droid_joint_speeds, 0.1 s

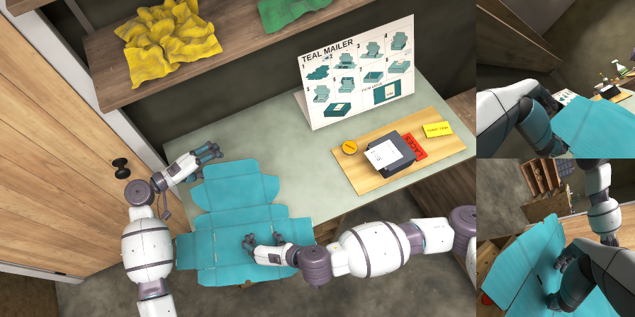R joints 73 27 -82 119 10 -58 2, 601 156 22, 68 -2 -73, 12 99 8, 58, tips 18 18 153, 28 97 155, 6 97 154. L joints 69 38 -29 66 126 -67 -76, 859 235 181, 24 -69 -68, -22 65 -73, 66, tips 22 -11 153, 30 -97 155, 6 -97 155. Torso joints 485. Base. Camera 335 148 1200, 44 0 -90, -29 -95 -15

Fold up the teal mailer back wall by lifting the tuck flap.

[-0.02, 0.00, -0.01, -0.01, -0.01, 0.01, 0.01, 0.52, 0.000, 0.000, 0.000, 0.000, 0.000, 0.000, 0.000, 0.000, 0.000, -0.20, 0.40, 0.06, 0.72, 0.00, 0.18, 0.44, 0.48, -0.002, -0.023, -0.001, 0.000, 0.000, 0.000, 0.000, 0.000, 0.000, 0.006, 0.000, 0.000, 0.00]
